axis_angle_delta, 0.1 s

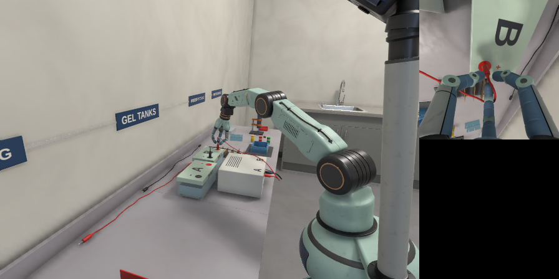R 502 -520 142, 23 -9 -97, 90 -36 25, 16, tips 0 -17 146, 13 8 145, -13 7 145. Base. Camera 163 737 542, 28 -91 -29, -95 -31 3

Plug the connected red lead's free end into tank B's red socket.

position: 0.0 0.0 0.2; rotation: -0.41 -0.91 -0.11 0.1; gripper: 3.0; thumb: 0.0 -0.5 0.1; index: 0.6 0.3 0.2; middle: -0.9 0.7 0.2
base: 0.0 0.0 0.0
